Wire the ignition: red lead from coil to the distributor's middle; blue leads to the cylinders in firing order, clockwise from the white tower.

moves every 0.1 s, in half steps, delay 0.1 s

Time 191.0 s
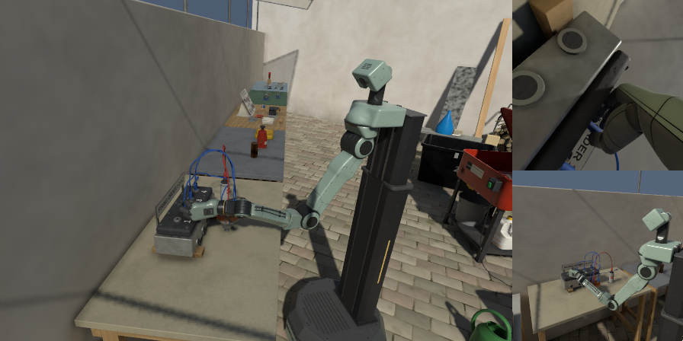C524 R431670538427503568432503427024t518534648i528578650m504576649r486550571e569689553

Rt501501500i502500500m504501500r500499507
R500498500t501501500r500499506
R500496500i501499500r500499504
R497490499493500508500r500499502
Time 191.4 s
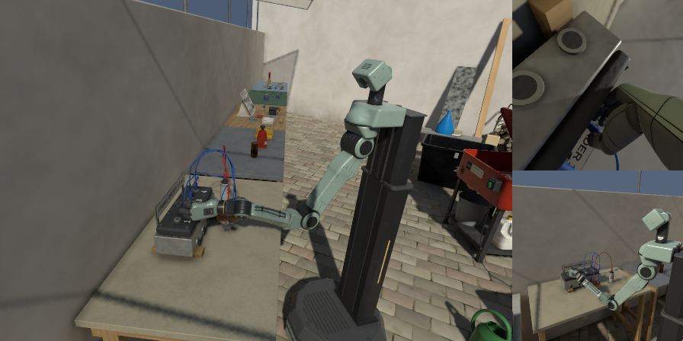C524 R431670538427503568432503427024t519534648i530578650m507577649r486549578e569689553

R494484501485500516500r500499501
R492482502488500512500t500501500
R494482501m501500500
R496488500
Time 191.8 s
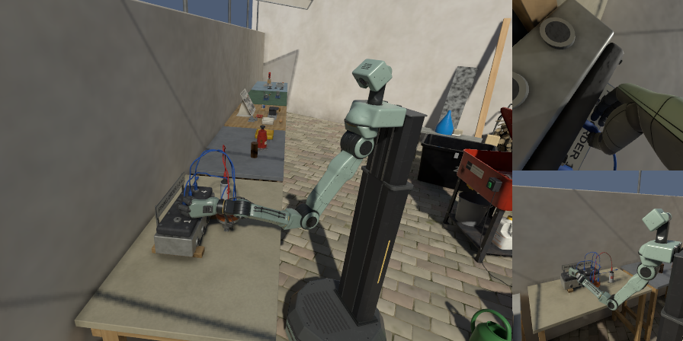C524 R429666539427502568432492427024t519534648i531577650m508577649r486548579e568689553

hold
hold
Rt501500500i500498500m500499500
Ri500495500m500496500
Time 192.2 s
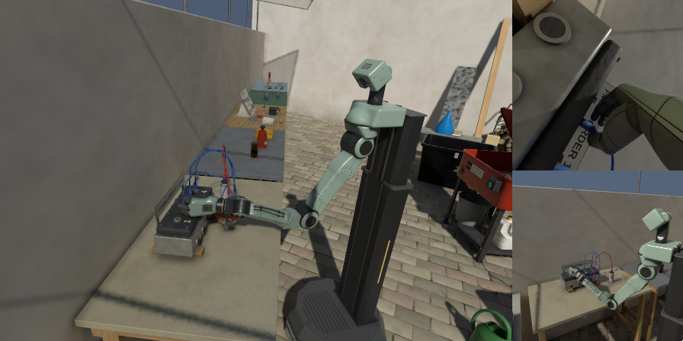C524 R429665539427502568432492427024t519534649i531577650m509577649r486548579e567688553

Ri500495500
Ri500495500m500496500
Ri500495500m500496500
Ri500495500m500496500
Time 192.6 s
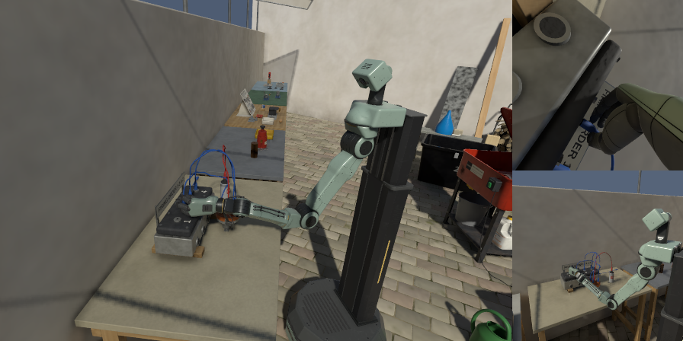C524 R429665538427502568432492427019t520534649i531571650m508572649r486548579e567688553

Ri500494500m500496500
Ri500494500m500496500
Ri500494500m500495500
Ri500499499m500495500
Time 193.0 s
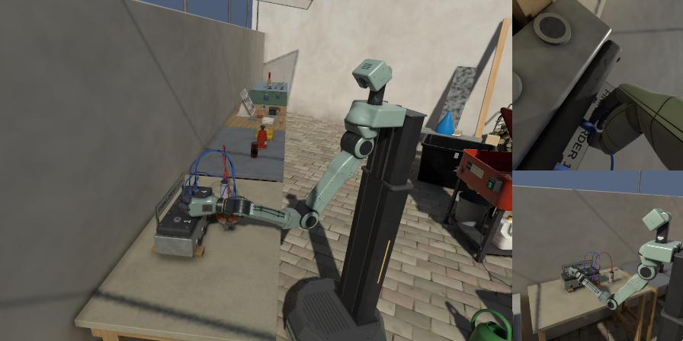C524 R429665538427502568432492427014t520534649i531566651m509567650r486548579e567688553

Rt500501500m500495500
Rt500507499i499495498m499500499
Rt501512497i498492498m499499498r500500497
Rt501515497i498490498m499498498r500500496
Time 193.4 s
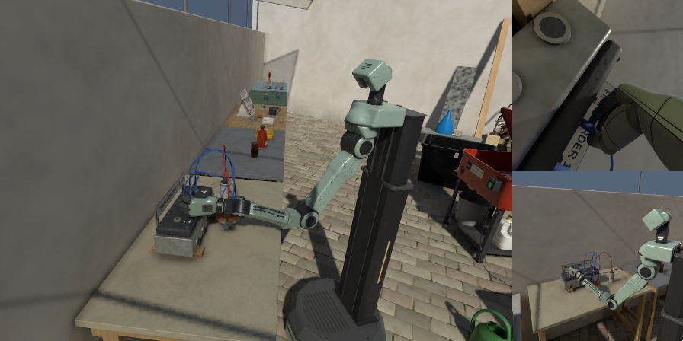C524 R429665538427502568432492427011t519535649i531565650m508563649r486548579e567688553

Rt501513497i498490497
Rt502514497m500497499r500500497
Ri497488496m500496499r500500497
Rr500500497
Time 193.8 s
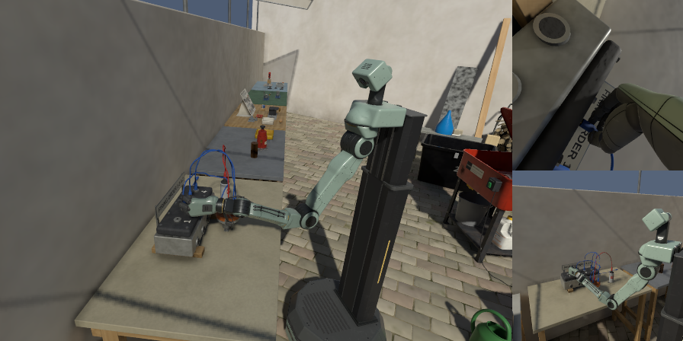C524 R429665538427502568432492427008t519537649i532565651m508562648r486548575e567688553

R500500500t502514496r500501497
Rt502520494i496485495m500494497r500501497
R501504502t504535487i494478491m499487493r500501498
R501510502t507549476i491470486m498480488r500501498
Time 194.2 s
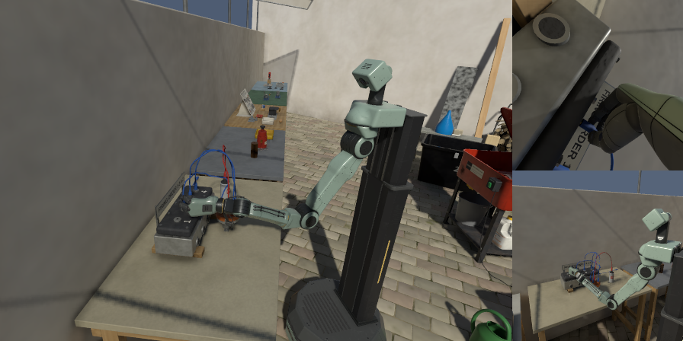C524 R429665538427502568432492427007t519537649i532565652m508561648r486549571e567688553

R501518502t508550475i491469485m497480488r500501498
R501526502t509550474m497480487r500501498
Rm497479487r500502498
R499522503t509550474
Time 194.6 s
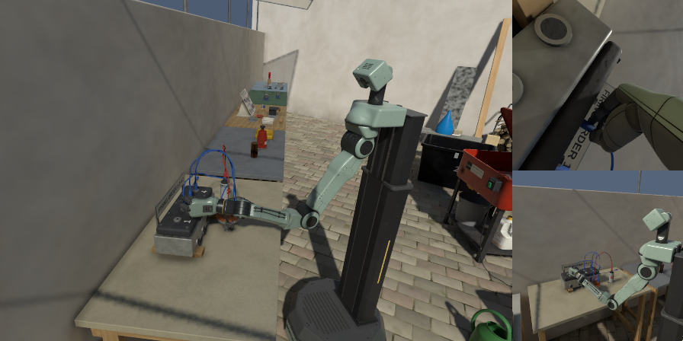C524 R429666538426501568433491427004t517539648i533565652m508560648r486550568e568689553

R499520503
hold
hold
R501524502
R499528503t509550474m497478486
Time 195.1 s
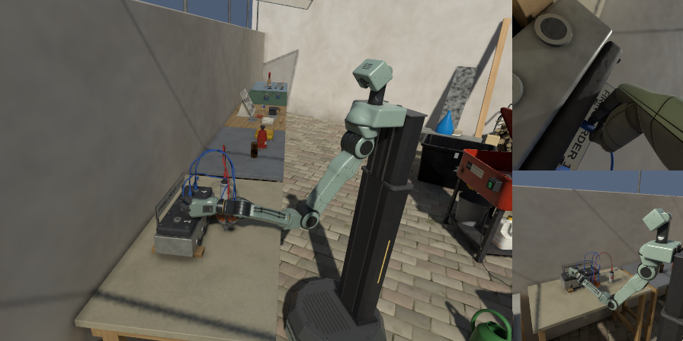C524 R429666538426501568432491427004t517540648i533565652m508560649r486552567e568689553

R498534505
R499540507
R498540510
R498540510
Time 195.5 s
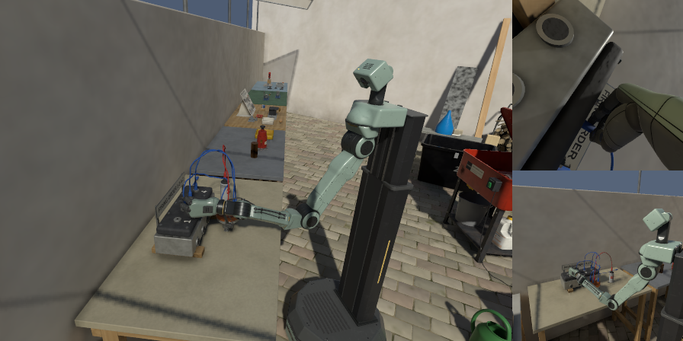C524 R429666538426500567433490427004t516540648i533565652m508560649r486552567e568689553

R502540508
R503538507
R504538503
R504538500
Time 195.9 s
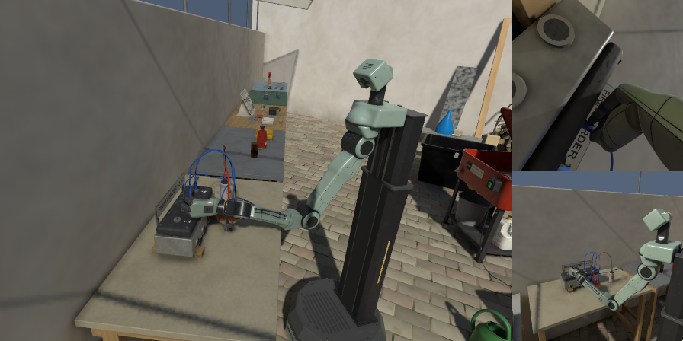C524 R430666538426500567433490426004t517540648i533565652m508560649r486552567e569689553

R503538501
R498538501
R496538502
R495538504
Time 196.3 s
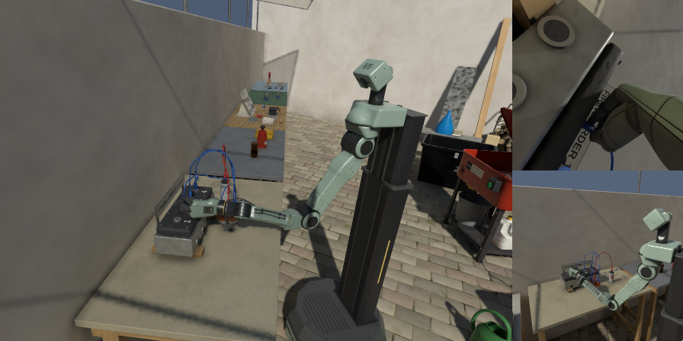C524 R430666538426500568433490427003t516540648i533565652m508560649r486552567e569689553

R495536504
R497534504
hold
hold
R496540506
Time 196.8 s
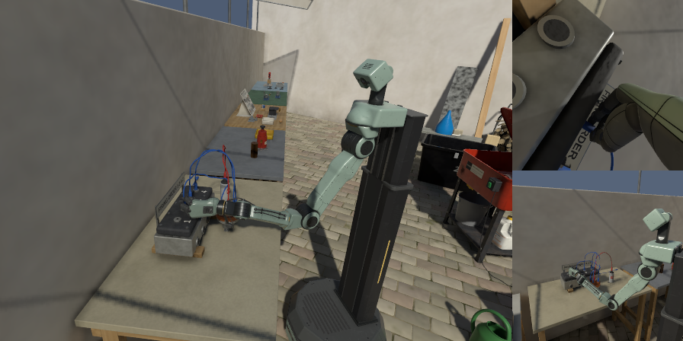C524 R430666538426500568433491427003t516540648i533565652m508560649r486552567e568689553

R495548509
R494548511
R495548513
R501548511
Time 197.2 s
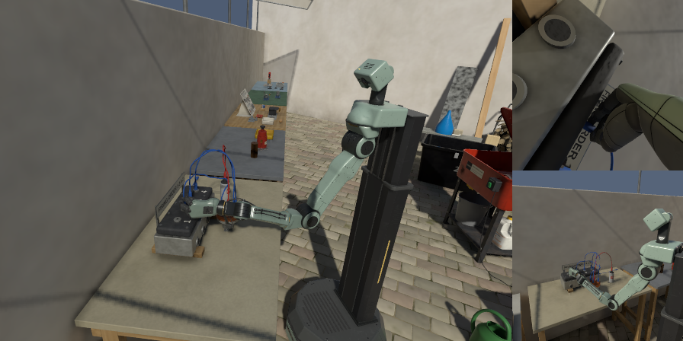C524 R430667538426499567433490426003t516540648i533565652m508560649r486552567e568689553

R504548509
R506542504
R505540502
R501540502
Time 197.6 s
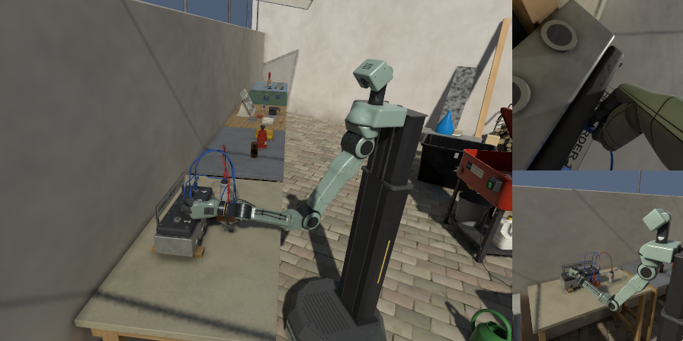C524 R431667537426499567433490426000t513547646i533565652m508561650r486552567e569690553

R494540507t513537479m497475484
R492540511
R488540512t514539478m497474483
R489534514
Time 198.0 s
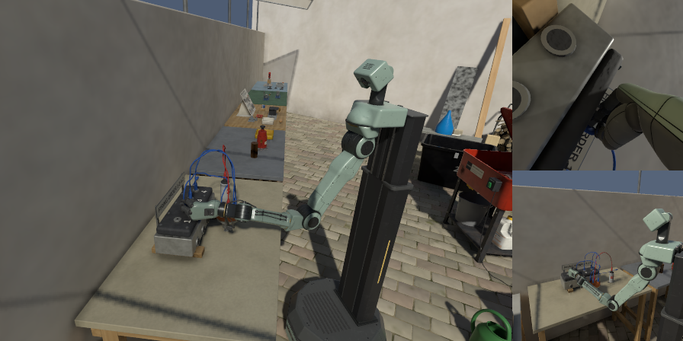C524 R431668536426500567433490426000t510550645i532561651m508562651r486552567e569690553

R489532514
hold
hold
R494522510t515538480i491475487m497475484
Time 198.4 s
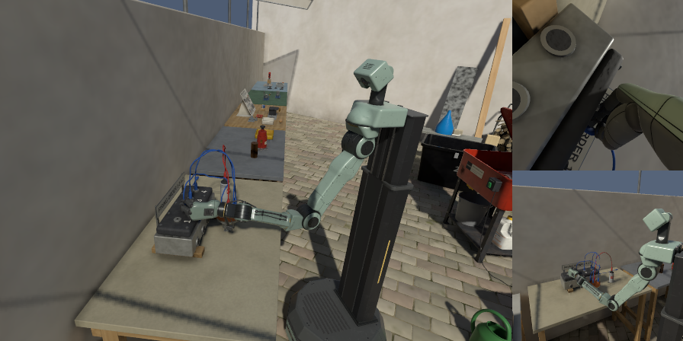C524 R431668536426500567433490427000t510550645i532561650m508561651r486552567e569689553

R498512505t514532485i492478490m497478487
R498502505t512526490i493481492m498482490r500500499
R496496506t511520493i495485494m498485492
R497496508t509515495i495490496m499488493
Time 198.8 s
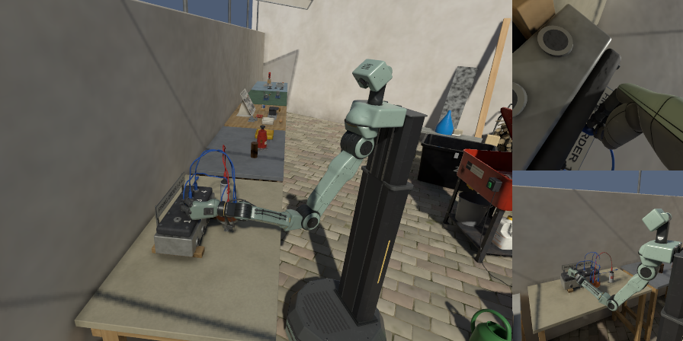C524 R431667536426502568432491427000t512549646i534557649m508560651r486552567e569689552

Rt508511497i495494498m498490495r500500501
Rt507506499i496496499m497493496r500499502
Rt506503500i498497499m497494497r500499503
R499500503500500500500r500498504
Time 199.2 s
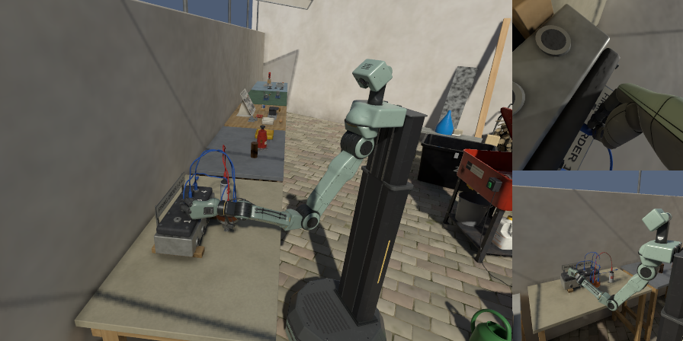C524 R431667536427502568432492427000t514547647i531558649m509561652r486551568e569689552

Ri499497499r500499504
hold
Rr500500502
R500500500
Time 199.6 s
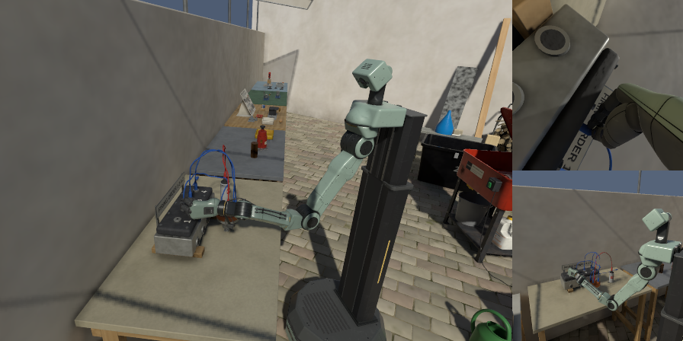C524 R431667536427502568432492427000t515547647i531557649m508560651r486550572e569689552

hold
hold
Rt504504499
R500500500
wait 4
R497502504t502501500i500503500m500500498r500499503
R495504509t502499501i502509502m500504499r500499505
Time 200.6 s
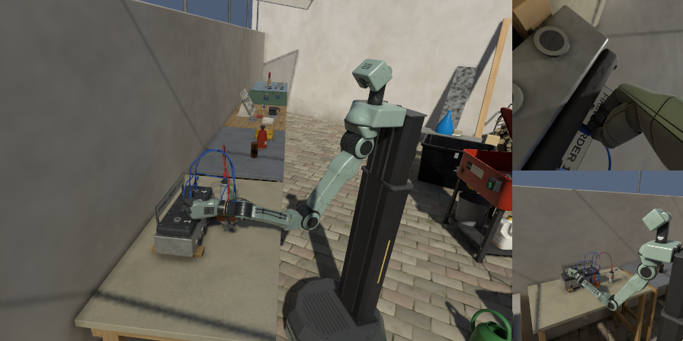C524 R431667536427502568432492427000t517547648i531556649m508559651r486550573e569689552

R494504510t502496501i502511503m500506500
R494504510i500507501m500505500
Rt502495501i501508501
Rt502495501i501509501m500502500
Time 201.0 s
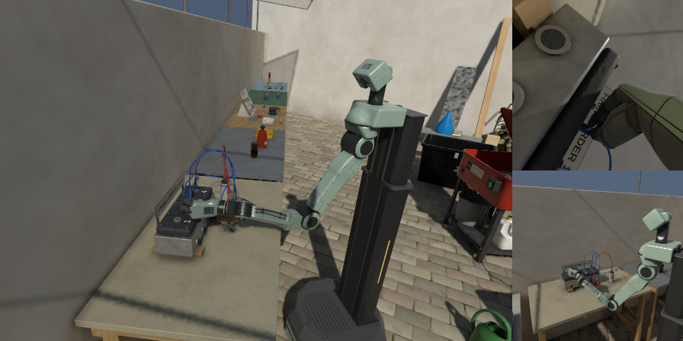C524 R431667536426502568432492427000t517546648i530560650m508566650r486549578e569689552

R495504509t503490501i501512501m500505500
Rt503485501i501513500m500508500r500500501
Rt504479501i500509498m500510500
R498502501t503482500i500509499m500508500r500499501
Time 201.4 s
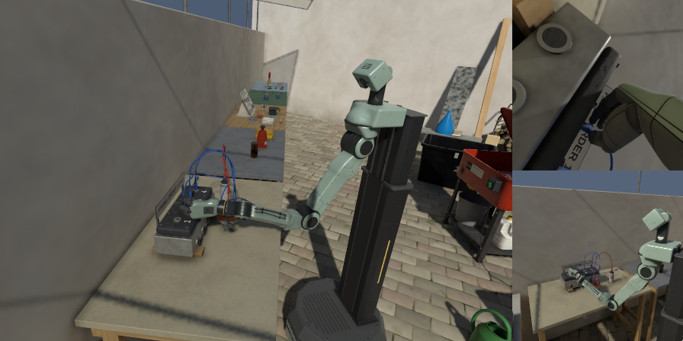C524 R430667537427502568432492427018t519535648i531572651m508572650r486549578e569689552

Rt500495500
Rt499503500r500500501
Rt499507501
Rt499506501
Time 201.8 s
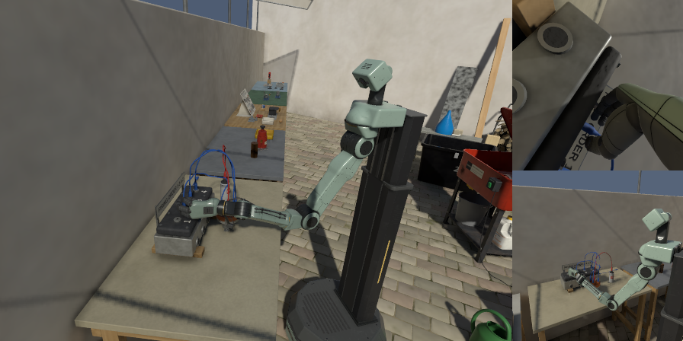C524 R430667537427502568432492427033t520527648i531579650m508578650r486548579e569689552

R506498495t500505500
R524494480
R537478465499500498500
R544454457496500495500
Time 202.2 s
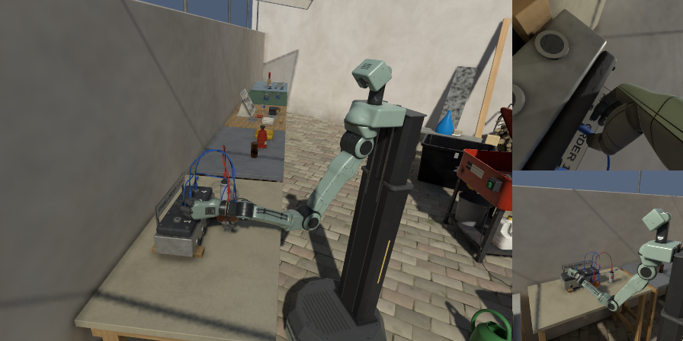C524 R435665533426503568432492427027t520533649i531579650m508578650r486549580e571690551

R537430456491500491500
R516414459486498484500
R494404463480498481500
R478402466476498476500
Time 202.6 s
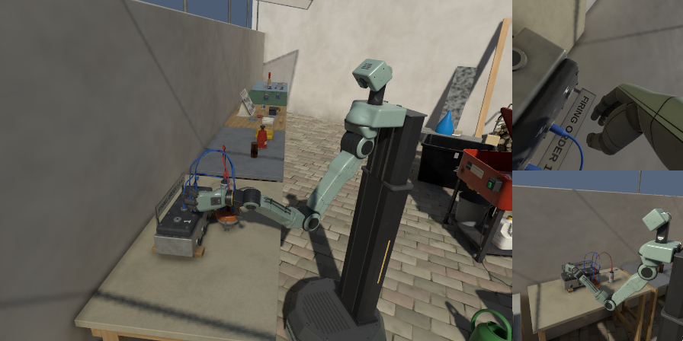C524 R439651525426514566433492427027t520533649i531579650m508578650r486549580e568687546

R470404470476496473500
R471406472477496475500
R471406472476496476500
R471408472476496478500
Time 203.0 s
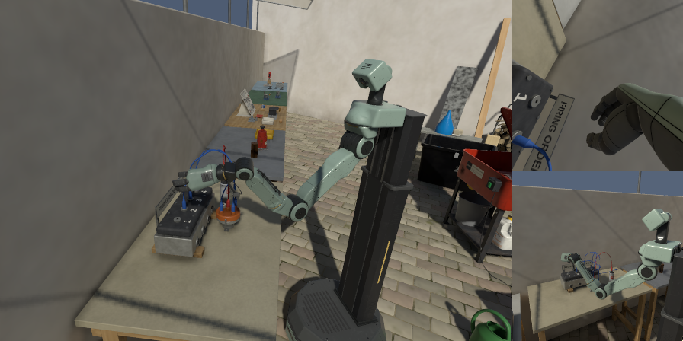C524 R434631518430539560433492427027t520533649i531579650m508578650r486549580e550668537

R473414475480498481500
R476430478483498483500
R481444483488498488500
R488460488492498493500
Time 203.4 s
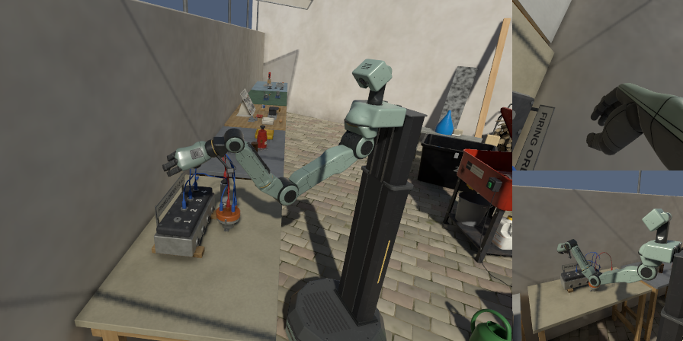C524 R428615512436556553433492427027t520533649i531579650m508578650r486549580e537646532

R492474493
R496488495
hold
hold
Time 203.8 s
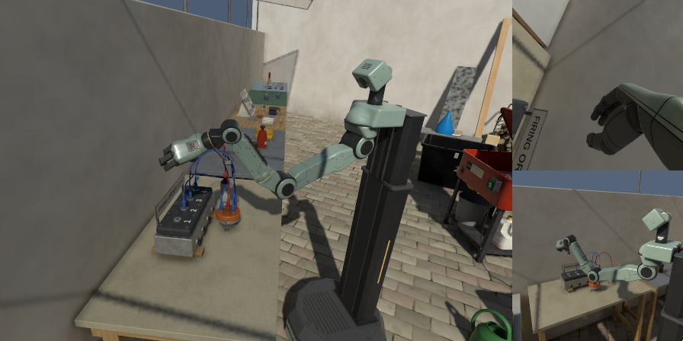C524 R427610510437559551433492426027t520533649i531579650m508578650r486549580e533638531

hold
B500500499
B500500494
B500500487
B500500479
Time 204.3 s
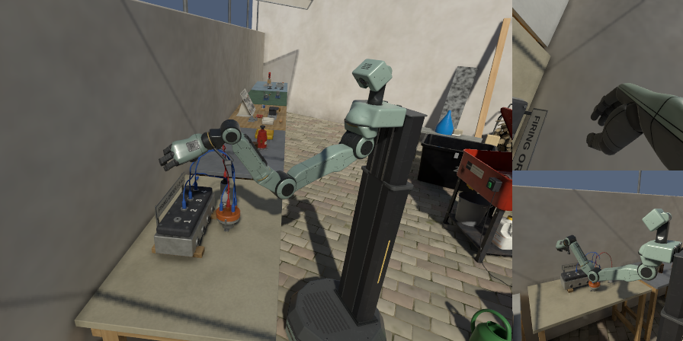C524 R426610511437559551432492427027t520533649i531579650m508578650r486549580e533638532

R500500504 B500500471
B500500464
R500500504 B500500458
R499500503 B500500453
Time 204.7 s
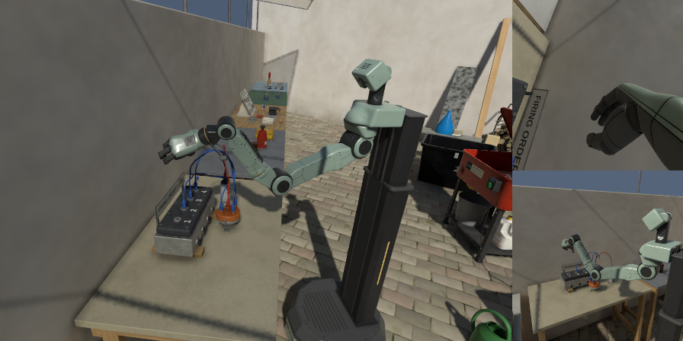C524 R422610529442559556427492433027t520533649i531579650m508578650r486549580e530638541

B500500448
B500500443
R501498502 B500500439
B500500437
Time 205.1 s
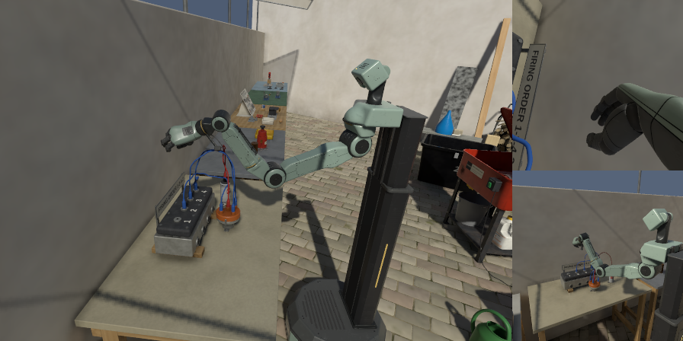C524 R416610564451559565417492445027t520533649i531579650m508578650r486549580e525638559

R501500502 B500500435
B500500434
B500500433
R500498500498500501500 B500500433
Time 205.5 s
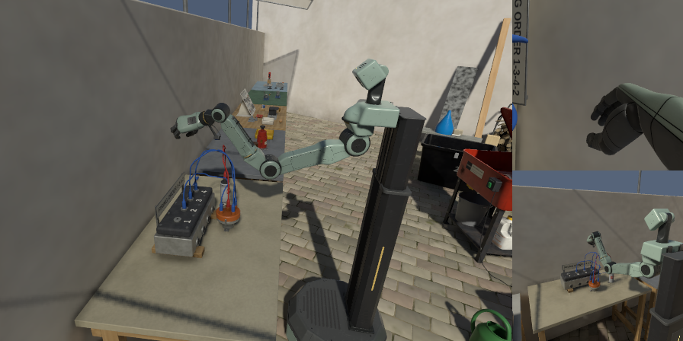C524 R418610609465559573408492462027t520533649i531579650m508578650r486549580e523638582

B500500435
B500500438
B500500441
B500500445
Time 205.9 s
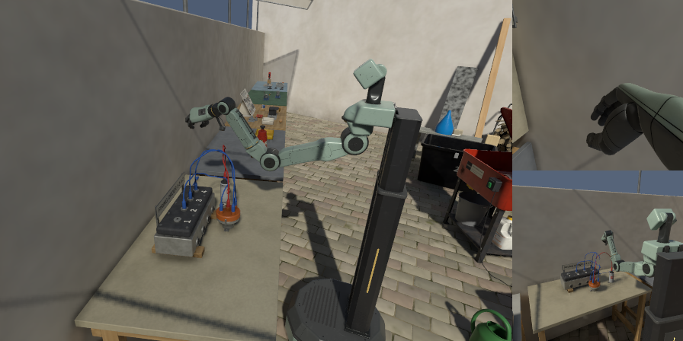C524 R428610653480559578402491482027t520533649i531579650m508578650r486549580e526638605

B500500450
B500500455
R501500497 B500500461
B500500468
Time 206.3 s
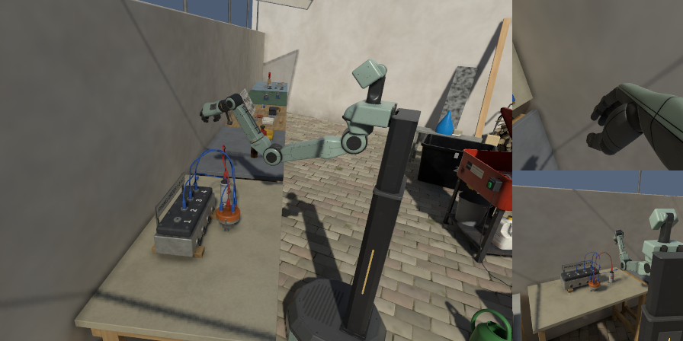C524 R442610684492559580400491497027t520533649i531579650m508578650r486549580e532638622

R498500496 B500500475
B500500483
R498500496 B500500490
B502500497
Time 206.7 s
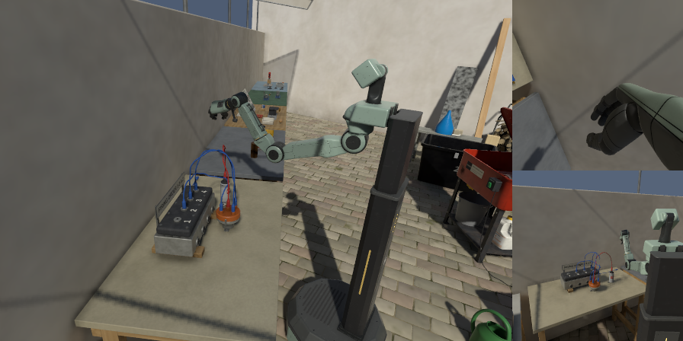C524 R451610700499559580401491505027t520533649i531579650m508578650r486549580e535638631

B510500500
B523500501
B537500501
R490508507499500498500 B546500502
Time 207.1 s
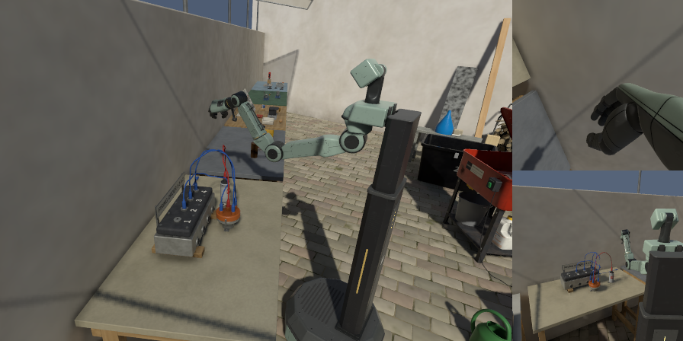C524 R449609702499559581401490506027t520533649i531579650m508578650r486549580e532638634

R492506506 B551500502
B551500501
B546500501
B537500501
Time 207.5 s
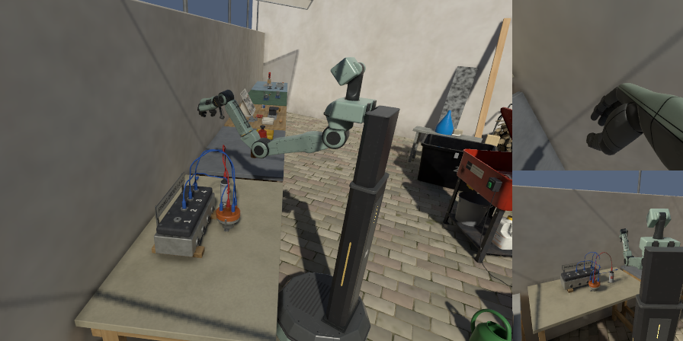C524 R428610717499559580401491505027t520533649i531579650m508578650r486549580e510638649

B526500501
B512500500
hold
hold
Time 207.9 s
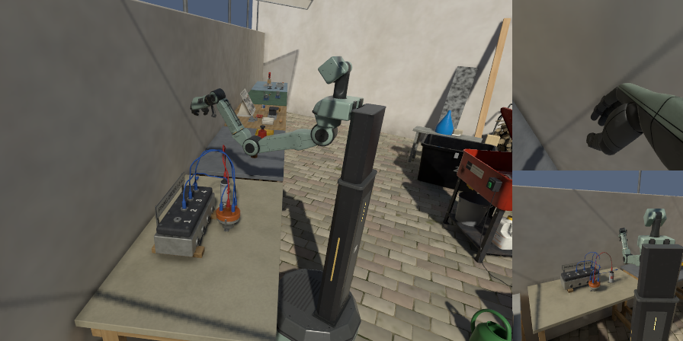C524 R419611722499560580400492505027t520533649i531579650m508578650r486549580e504638653

hold
hold
hold
hold
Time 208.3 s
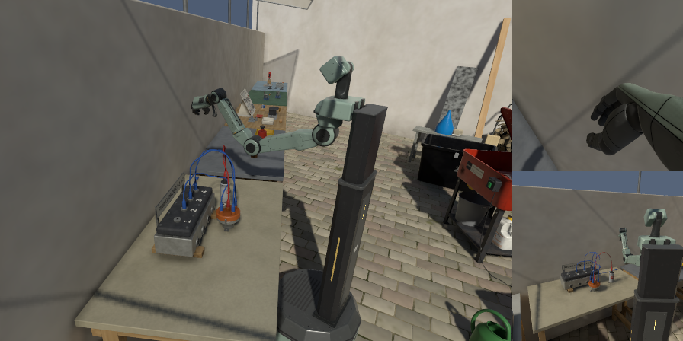C524 R421610721499559580401491505027t520533649i531579650m508578650r486549580e505638653

hold
hold
hold
R496522495496500500500
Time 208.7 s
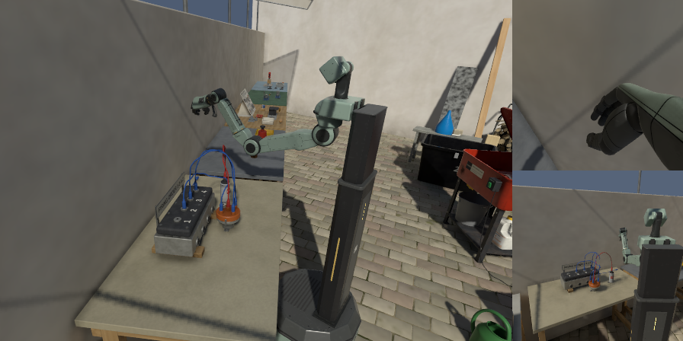C524 R421610722499559581401491505027t520533649i531579650m508578650r486549580e505638653

R492546488489500501500
R490568483482500500500
R488580479478500499500
R485592478473500499500
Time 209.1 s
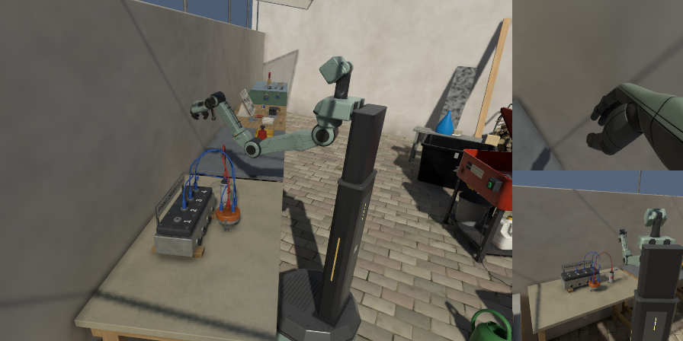C524 R419619719499565576401492506027t520533649i531579650m508578650r486549580e506641652

R485594478470502501500
R486592480467502500500
R486594480465500501500
R486592480465500501500
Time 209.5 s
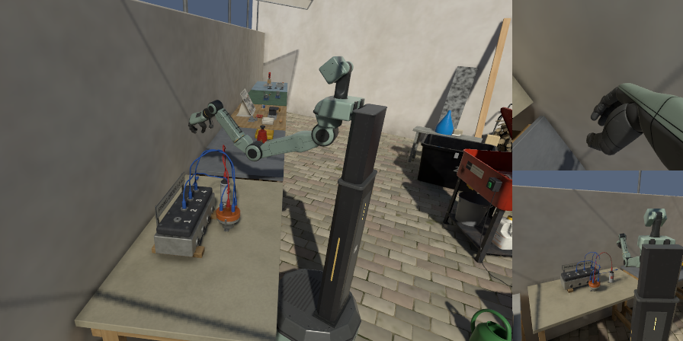C524 R416640714500580560401494509027t520533649i531579650m508578650r486549580e508646652

R486594480465500501500
R486594480463500502500
R486594480463500502500
R486594480465500501500
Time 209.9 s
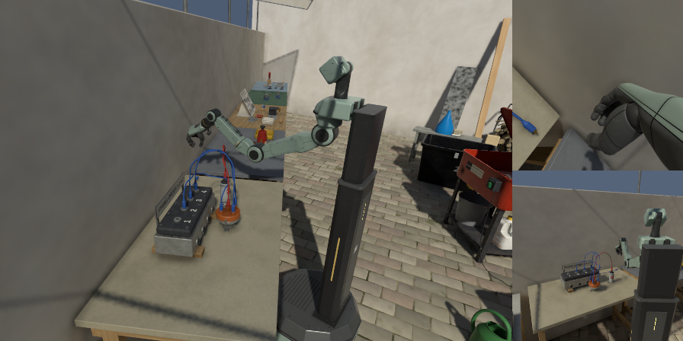C524 R413662708500593536401496510027t520533649i531579650m508578650r486549580e511649654

R486594480467500500500
R486592480471502500500
R487588482475500503500
R491576486481500502500
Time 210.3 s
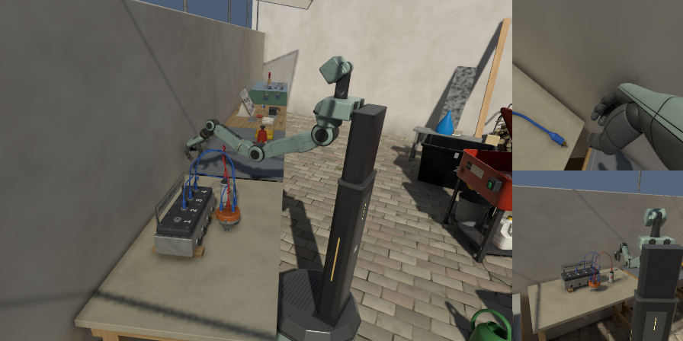C524 R410683702501599512401500512027t520533649i531579650m508578650r486549580e512649657

R495562494486500502500
R496544497492500502500
R499532498
R499516498
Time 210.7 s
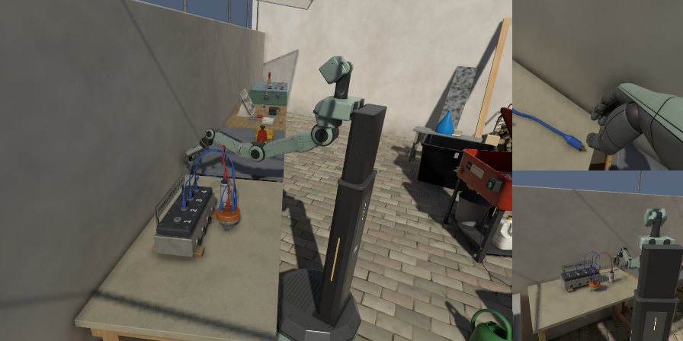C524 R408697700500600500401500512027t520533649i531579650m508578650r486549580e513649658

hold
hold
hold
hold
R513518490498500501500
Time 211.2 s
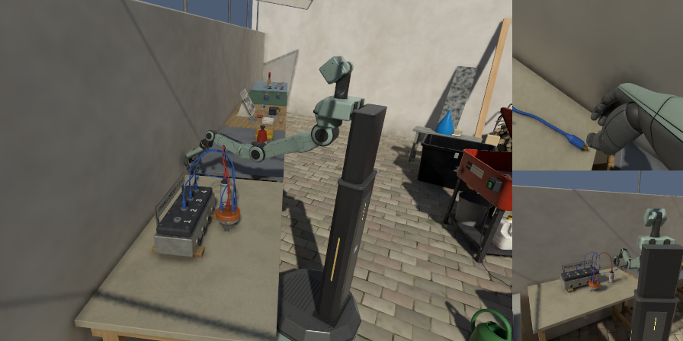C524 R408699700500600501401500512027t520533649i531579650m508578650r486549580e513649658

R523536478
R523548478
R517544483
R509538491
